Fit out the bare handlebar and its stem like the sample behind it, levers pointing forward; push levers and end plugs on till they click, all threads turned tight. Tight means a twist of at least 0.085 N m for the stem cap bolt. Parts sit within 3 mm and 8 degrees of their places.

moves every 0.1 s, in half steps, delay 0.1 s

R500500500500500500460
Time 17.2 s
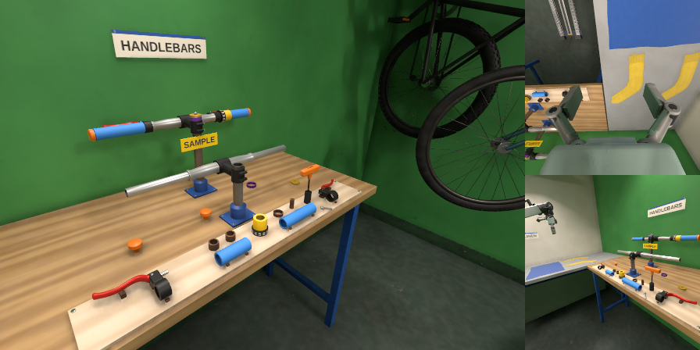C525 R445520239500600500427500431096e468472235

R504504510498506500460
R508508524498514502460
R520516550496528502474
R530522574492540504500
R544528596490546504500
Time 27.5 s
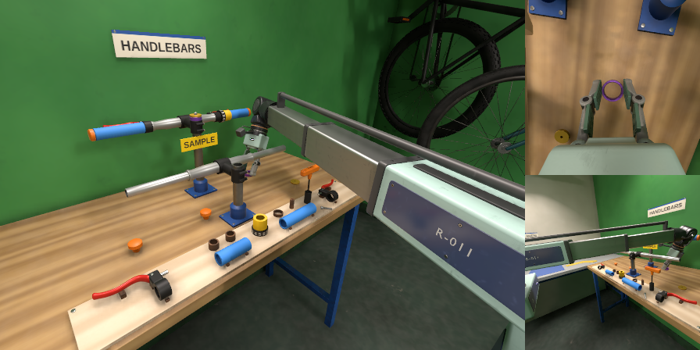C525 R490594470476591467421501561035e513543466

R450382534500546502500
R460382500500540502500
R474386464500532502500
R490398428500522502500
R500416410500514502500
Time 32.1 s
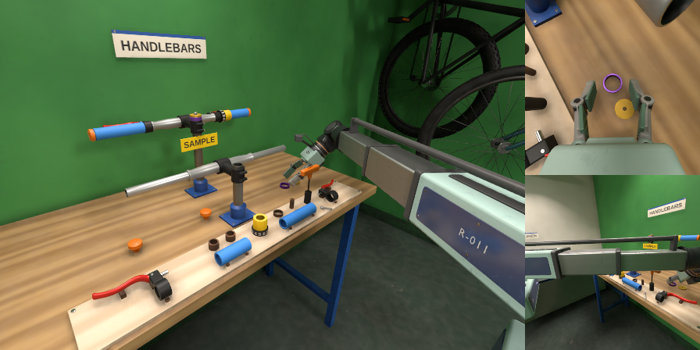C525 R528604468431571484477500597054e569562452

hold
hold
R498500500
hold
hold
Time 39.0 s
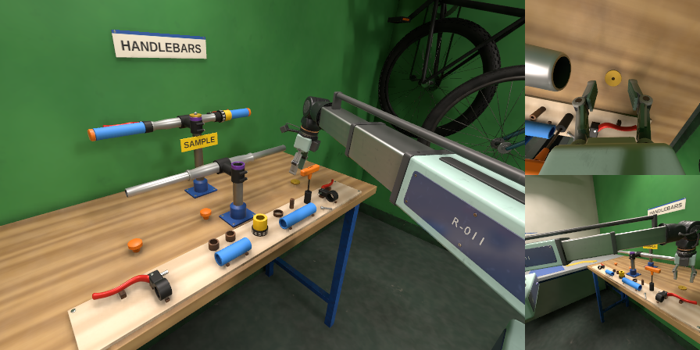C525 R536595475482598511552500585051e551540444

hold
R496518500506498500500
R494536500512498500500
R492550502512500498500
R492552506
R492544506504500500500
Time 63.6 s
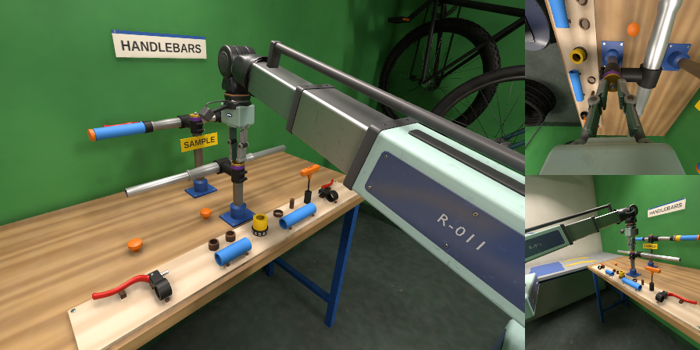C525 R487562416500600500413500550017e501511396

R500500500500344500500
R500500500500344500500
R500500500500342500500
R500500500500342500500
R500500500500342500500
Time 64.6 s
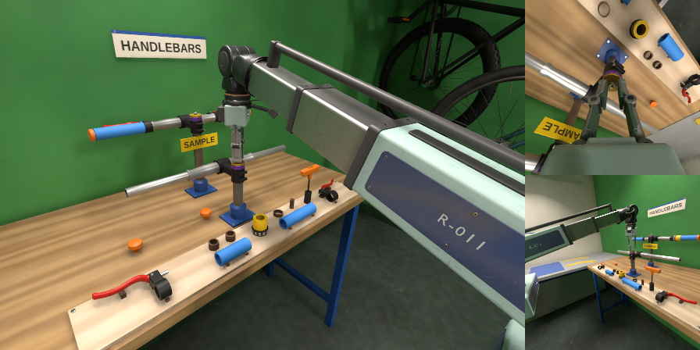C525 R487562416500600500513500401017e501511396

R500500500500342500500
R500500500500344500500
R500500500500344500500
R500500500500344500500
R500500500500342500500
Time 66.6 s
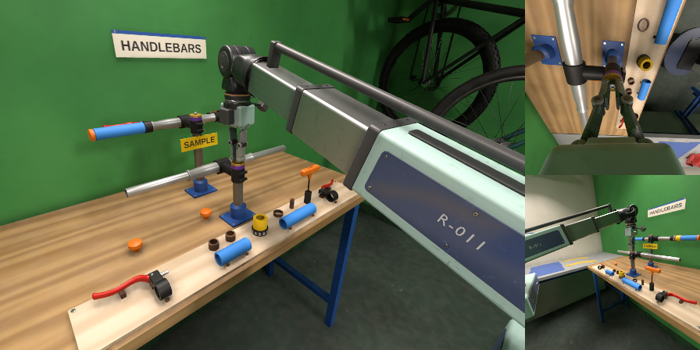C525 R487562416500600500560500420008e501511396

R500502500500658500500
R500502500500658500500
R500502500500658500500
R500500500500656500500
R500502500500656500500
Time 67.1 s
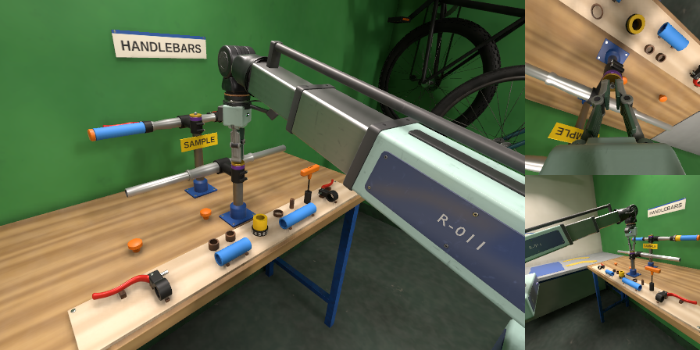C525 R487562416500600500455500411008e501511396

R500502500500656500500
R500502500500658500500
R500502500500658500500
R500502500500658500500
R500500500500656500500
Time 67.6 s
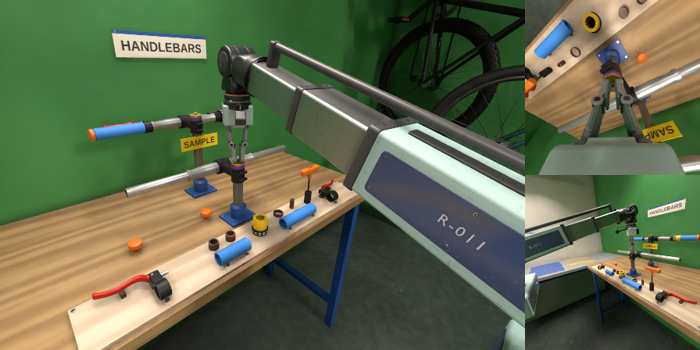C525 R487562416500600500400500501008e501511396

R500500500500656500500
R500502500500656500500
R500502500500658500500
R500502500500658500500
R500502500500658500500
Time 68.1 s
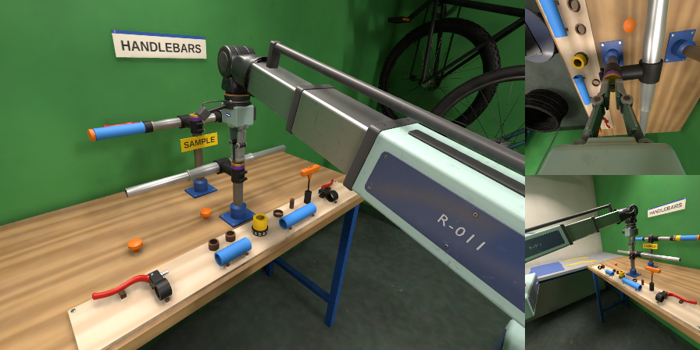C525 R487562416500600500457500590008e501511396

R500502500500658500500
R500502500500656500500
R500500500500648500510
R500500500500608500509
hold
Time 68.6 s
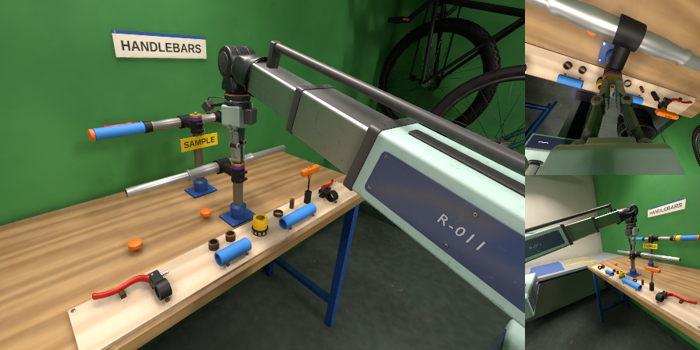C525 R487562416500600500557500582010e501511396

hold
R500500500502498500500
R500500500502452500500
R500500500500402500500
R500500500500364500500
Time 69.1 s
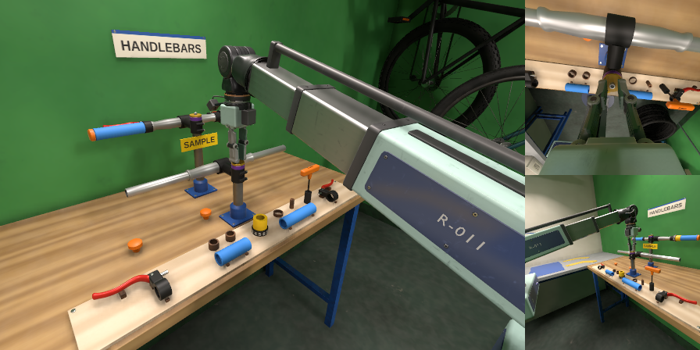C525 R487562416500600500546500589017e501512396

R500500500500350500500
R500500500500346500500
R500500500500344500500
R500500500500342500500
R500500500500342500500
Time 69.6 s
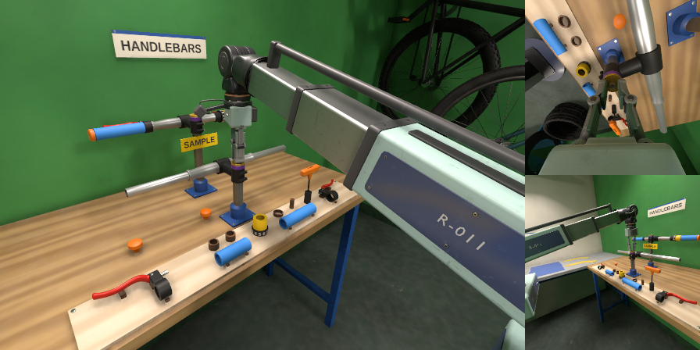C525 R487562416500600500443500582017e501512396

R500500500500342500500
R500500500500344498500
R500500500500344498500
R498500500500344500500
R498500500500342500500
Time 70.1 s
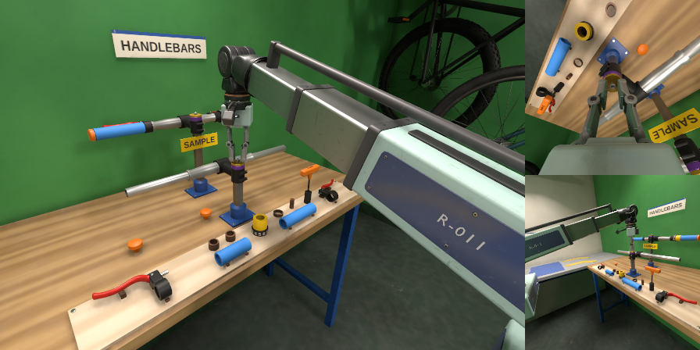C525 R487562416500600500401500485017e501512396

R500500500500342500500
R500500500500342500500
R500500500500344500500
R500500500500344500500
R500500500500344500500
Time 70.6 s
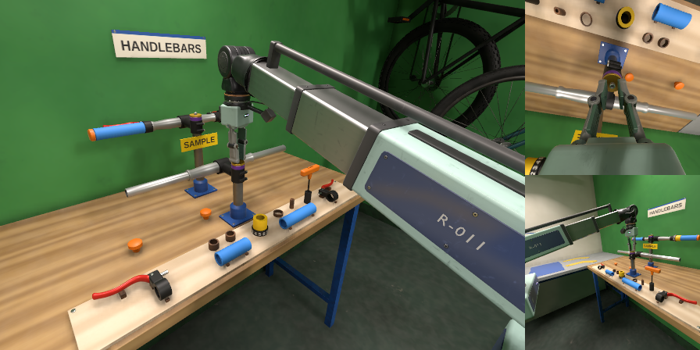C525 R487562416500600500470500405017e501512396

R500500500500342500500
R500500500500342500500
R500500500500342500500
R500500500500344500500
R500500500500344500500
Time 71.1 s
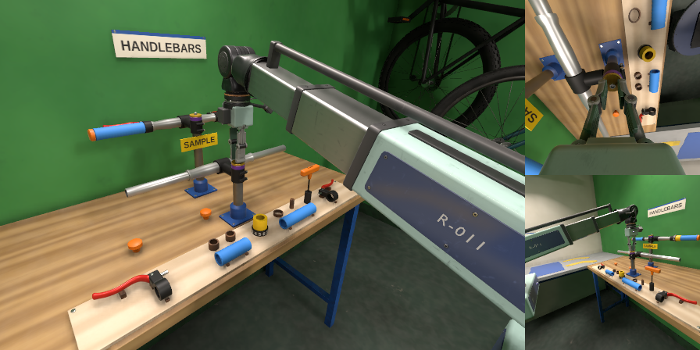C525 R487562416500600500572500431017e501511396

R500502500500344500500
R500502500500342500500
R500500500500350500483
R500500500500392500500
hold
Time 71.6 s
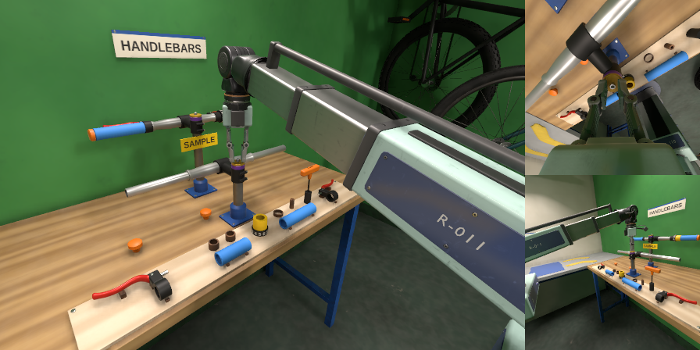C525 R487562416500600500598500521017e501512396

R500500500500478500500
hold
hold
hold
hold
R500500500500550500500
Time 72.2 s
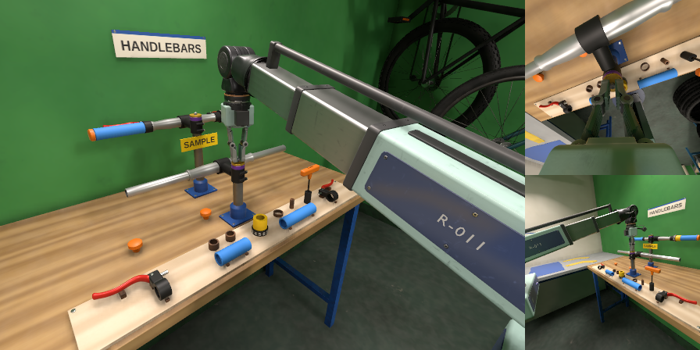C525 R487562416500600500593500537008e501512396

R500500500500600500500
R500500500500640500500
R500500500500652500500
R500500500502656500500
R500500500502656500500
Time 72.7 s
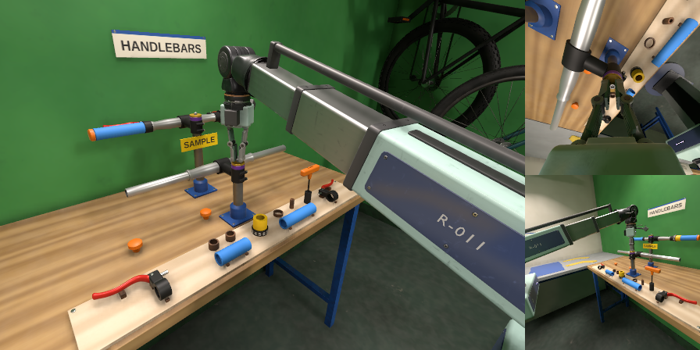C525 R487562416500600500593500464008e501512396

R500500500500656500500
R500500500500656500500
R500500500500658500500
R500500500500658500500
R500500500500658500500
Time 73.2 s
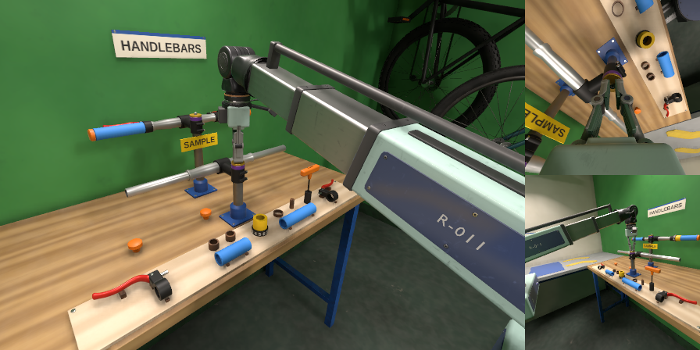C525 R487562416500600500498500400008e501512396

R500500500500656500500
R500500500500656500500
R500500500500656500500
R500500500500658500500
R500500500500658500500
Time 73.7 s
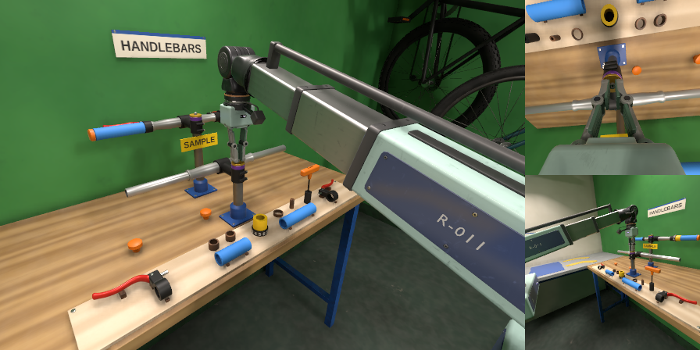C525 R487562416500600500415500448008e501512396

R500500500500658500500
R500500500500656500500
R500500500500656500500
R500500500500656500500
R500500500500658500500
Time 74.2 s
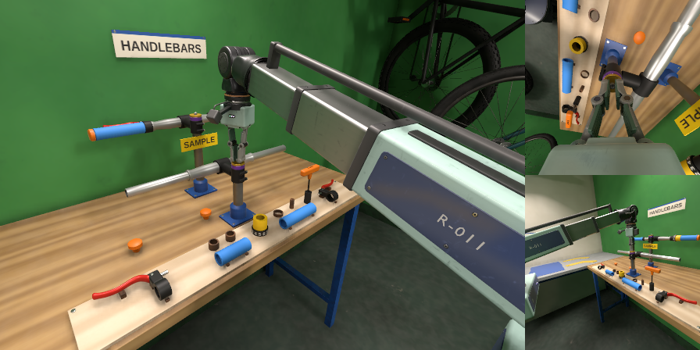C525 R487562416500600500416500554008e501512396

R500500500500658500500
R500500500500658500500
R500500500500656500500
R500500500500656500500
R500500500500648500510
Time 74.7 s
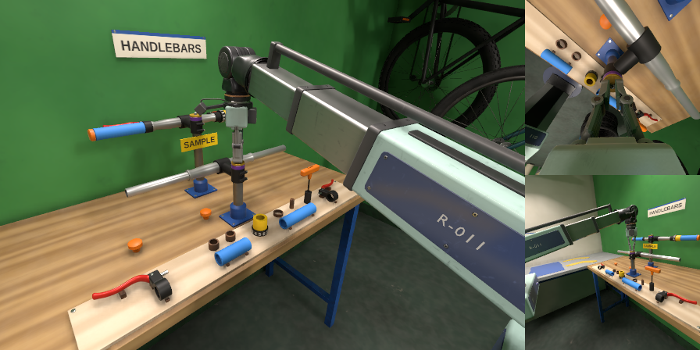C525 R487563416500600500522500598008e501512396

R500500500500608500508
R500500500500560500500
hold
R500500500500498500500
R500500500500452500500
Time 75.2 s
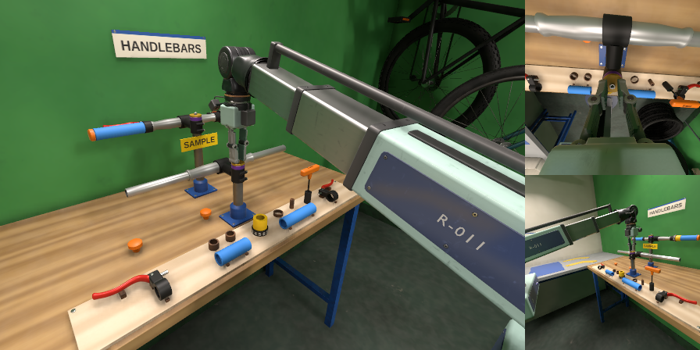C525 R487563416500600500564500577017e501512396

R500500500500402500500
R500500500500366498500
R500500500500350498500
R500500500500344500500
R500500500500342500500
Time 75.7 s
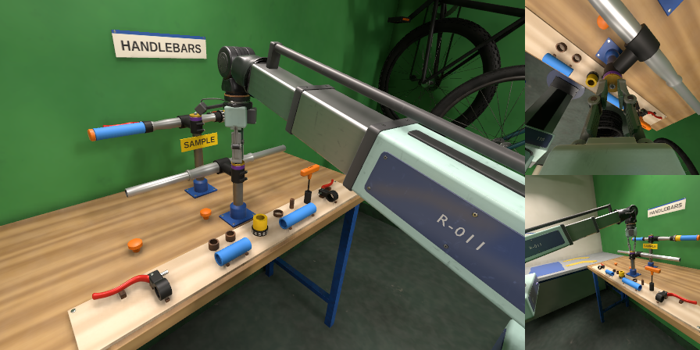C525 R487563416500600500484500599017e501512396

R500500500500342500500
R500500500500344500500
R500500500500344500500
R500500500500344500500
R500500500500342500500
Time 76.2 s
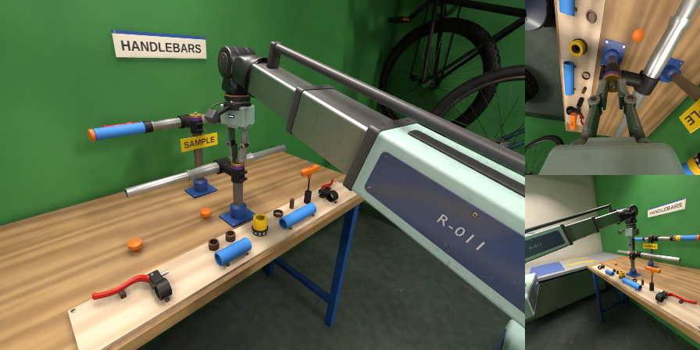C525 R487563416500600500408500540017e501512396

R500500500500342500500
R500500500500342500500
R500500500500344498500
R500500500500344498500
R500500500500344500500
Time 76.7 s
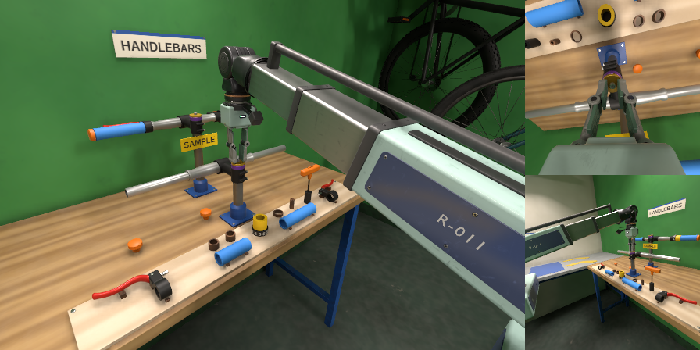C525 R487562416500600500431500427017e501512396

R500500500500342500500
R500500500500342500500
R500500500500342500500
R498500500500344500500
R500500500500344500500
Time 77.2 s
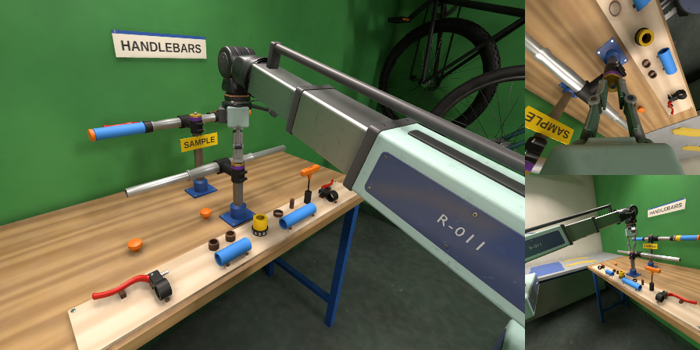C525 R487562416500600500535500406017e501512396

R500500500500344500500
R500500500500342500500
R500500500500342500500
R500500500500342500500
R500500500500352500483
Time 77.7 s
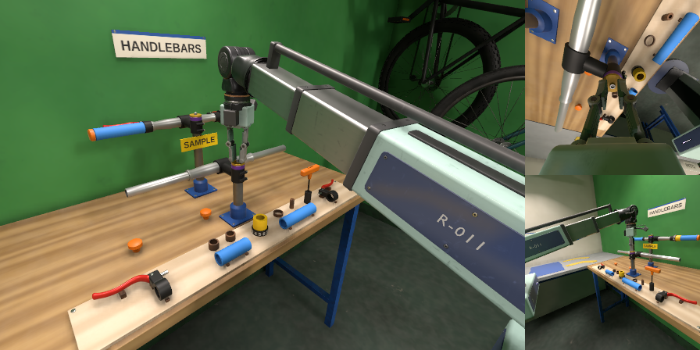C525 R487563416500600500600500491017e501512396

R500500500500392500500
hold
hold
hold
hold
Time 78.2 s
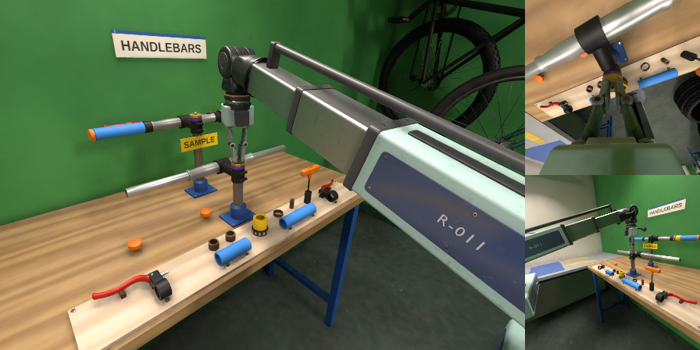C525 R487562416500600500593500537008e501512396

hold
R500500500500550500500
R500500500500598500500
R500500500500638500500
R500500500500652500500
R500500500500656500500
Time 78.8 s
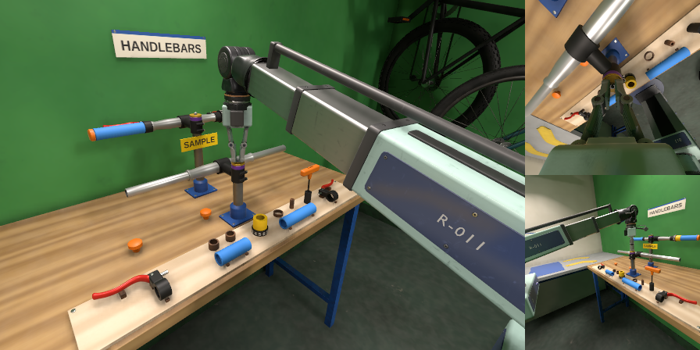C525 R487562416500600500599500485008e501512396

R500500500500656500500
R500500500500656500500
R500500500500658500500
R500500500500658500500
R500500500500658500500
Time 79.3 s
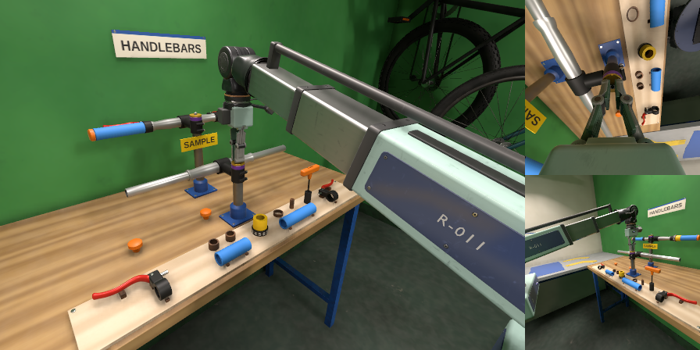C525 R487563416500600500531500405008e501512396

R500500500500656500500
R500500500500656500500
R500500500500656500500
R500500500500658500500
R500500500500658500500
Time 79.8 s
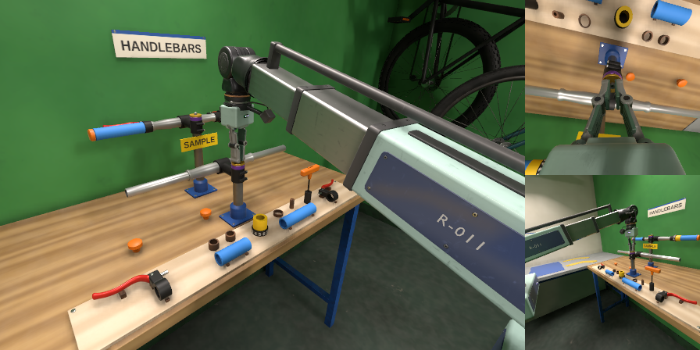C525 R487563416500600500428500430008e501512396

R500500500500658500500
R500500500500656500500
R500500500500656500500
R500500500500656500500
R500500500500658500500
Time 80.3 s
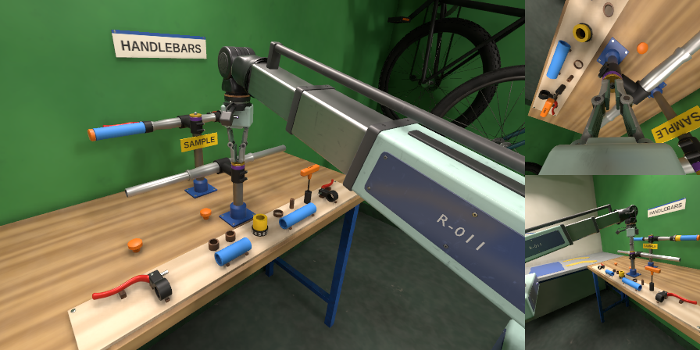C525 R487563416500600500406500534008e501512396

R500500500500658500500
R500500500500658500500
R500500500500656500500
R500500500500656500500
R500500500500658500500
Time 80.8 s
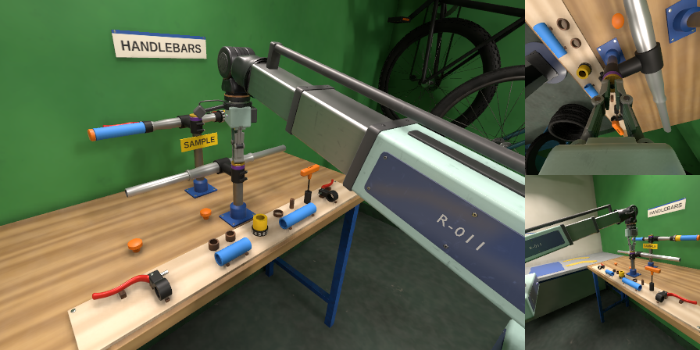C525 R487563416500600500478500598008e501512396

R500500500500650500510
R500500500500608500509
R500500500500560500500
hold
hold
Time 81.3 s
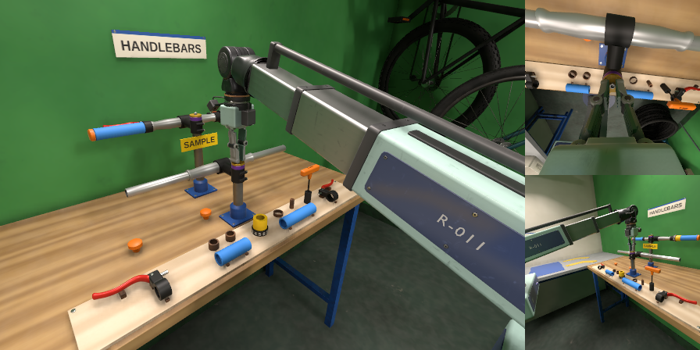C525 R487563416500600500563500578017e501512396

hold
R500500500500492500500
R500500500500452500500
R500500500500408500500
R500500500500374500500
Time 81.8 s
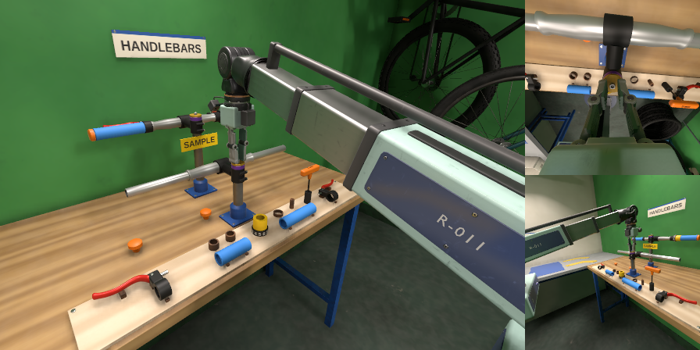C525 R487563416500600500554500584017e501512396

R500500500500360500500
R500500500500354500500
R500500500500352500500
R500500500500352500500
R500500500500354500500
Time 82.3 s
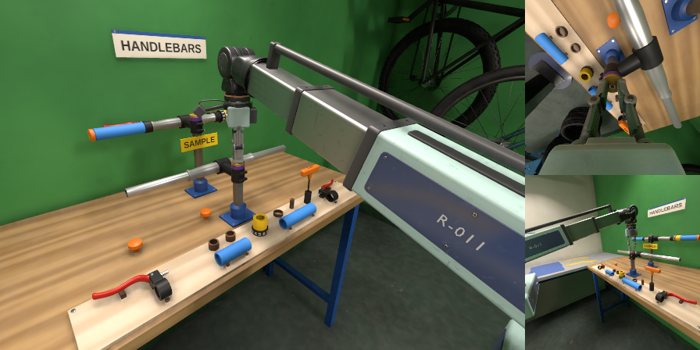C525 R487563416500600500459500591017e501512396

R500500500500354500500
R500500500500354500500
R500500500500352500500
R500500500500352500500
R500500500500352500500
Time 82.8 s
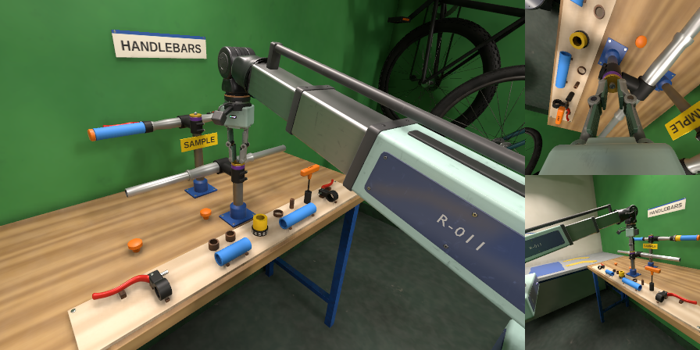C525 R487563416500600500401500511017e501512396

R500500500500354500500
R500500500500354498500
R500500500500352498500
R500500500500352500500
R500500500500352500500
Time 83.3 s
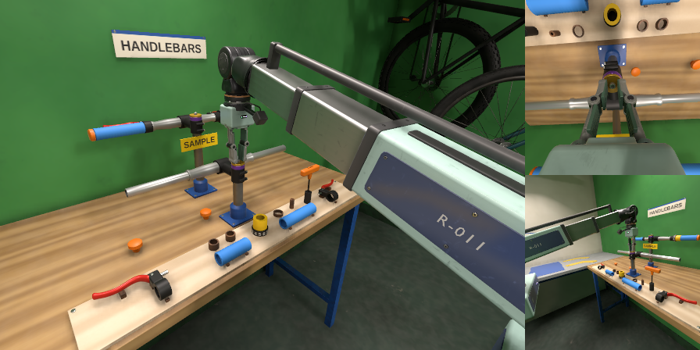C525 R487563416500600500441500419017e501512396

R500500500500354500500
R500500500500354500500
R500500500500354500500
R500500500500352500500
R500500500500352500500
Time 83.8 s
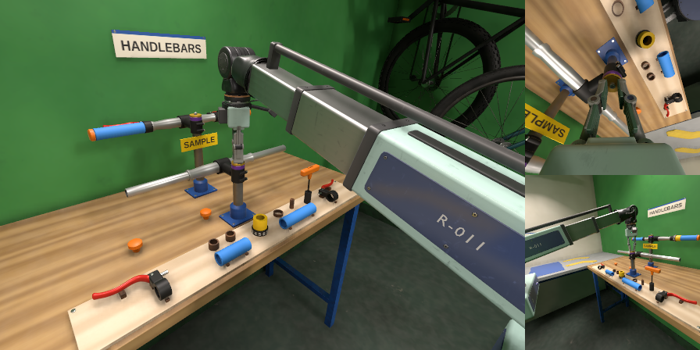C525 R487563416500600500530500405017e501512396

R500500500500352500500
R500500500500354500500
R500500500500360500483
R500500500500400500500
R500500500500444500500
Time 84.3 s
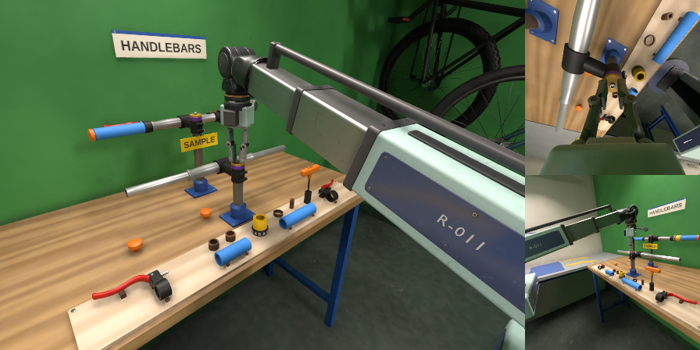C525 R487563416500600500599500486017e501512396

hold
hold
hold
hold
hold
R500500500500550500500
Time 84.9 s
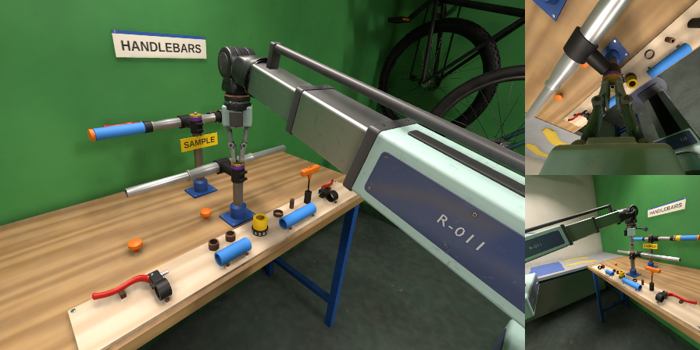C525 R487563416500600500600500502008e501512396

R500502500500600500500
R500502500500640500500
R500502500500652500500
R500502500500656500500
R500502500500658500500
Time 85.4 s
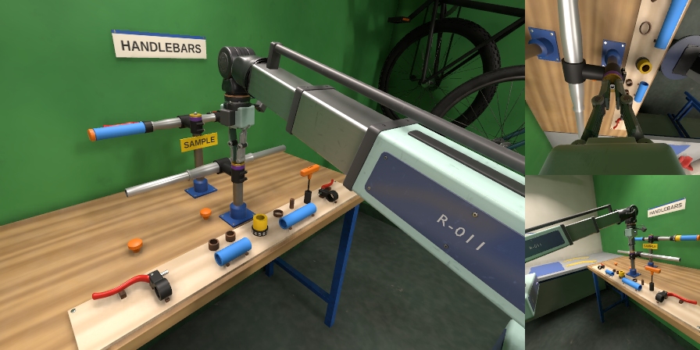C525 R487563416500600500566500425008e501512396

R500502500500658500500
R500502500500658500500
R500502500500658500500
R500502500500658500500
R500502500500658500500
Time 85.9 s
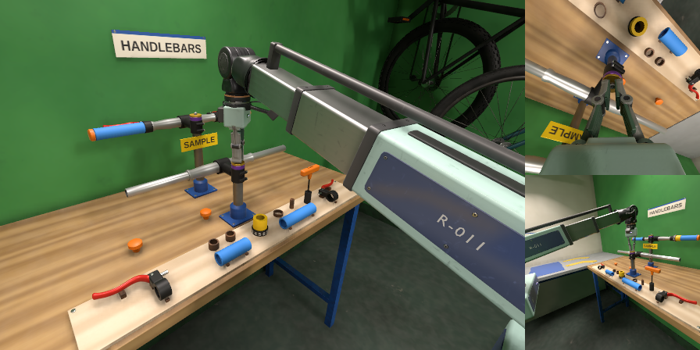C525 R487563416500600500461500408008e501512396

R500502500500654500500
R500500500500636500500
R500500500500614500500
R500500500500598500500
R500500500500590500500
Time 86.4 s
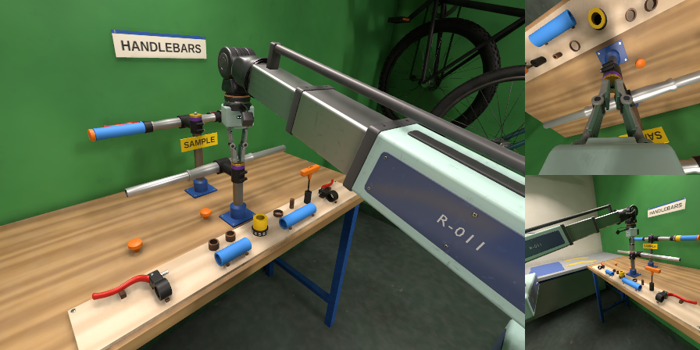C525 R487563416500600500403500476008e501512396

R500500500500588500500
R500500500500588500500
R500500500500588500500
R500500500500588500500
R500500500500588500500
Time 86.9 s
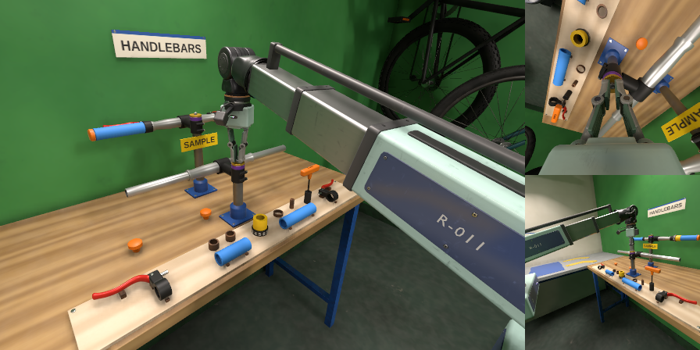C525 R487563416500600500405500532008e501512396

R500500500500588500500
R500500500500588500500
R500500500500584500500
R500500500500570500500
R500500500500476500500
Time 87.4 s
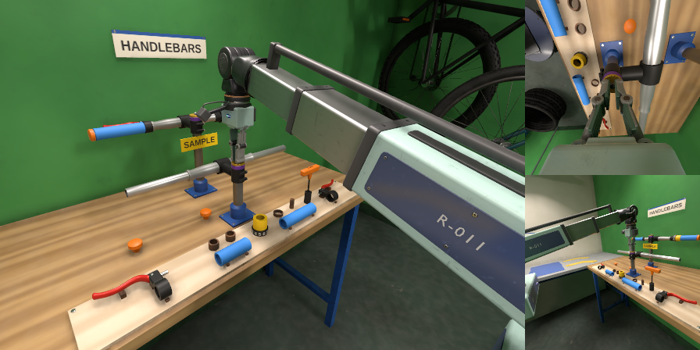C525 R487563416500600500440500580008e501512396

hold
hold
hold
hold
R500500500500498500516
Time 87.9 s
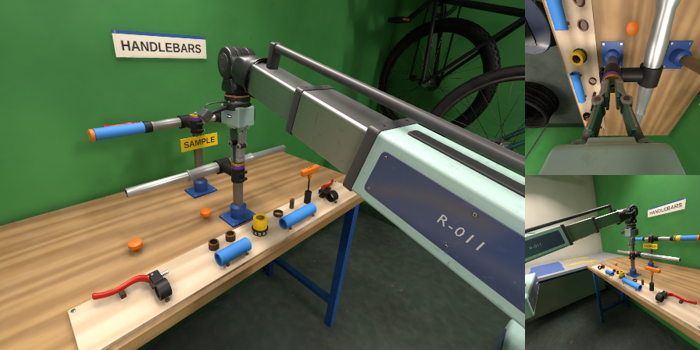C525 R487563416500600500429500570008e501512396

hold
hold
hold
hold
hold
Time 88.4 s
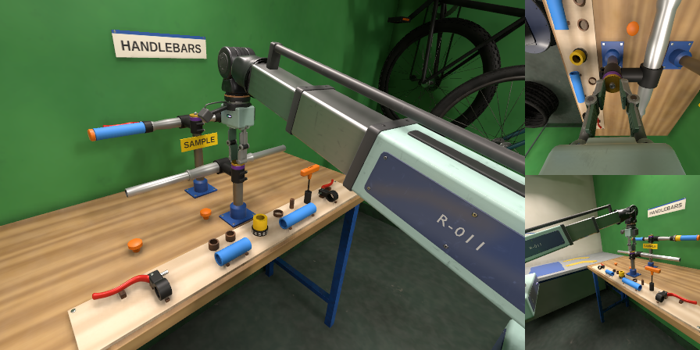C525 R487563416500600500429500570024e501512396

R500490500
R500474500
R494462484500500500540
R482460458500500500540
R468472426500500500540
R458492398498500500540
